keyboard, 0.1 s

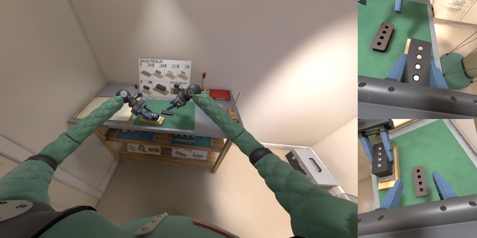R -61 523 645, -71 67 20, 27 0 96, 62. L -184 556 582, 78 58 -22, -27 0 -96, 42. Base. Camera 604, 0 71 70, 100 0 0

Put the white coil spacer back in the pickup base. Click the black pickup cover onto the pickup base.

L> r4 x9
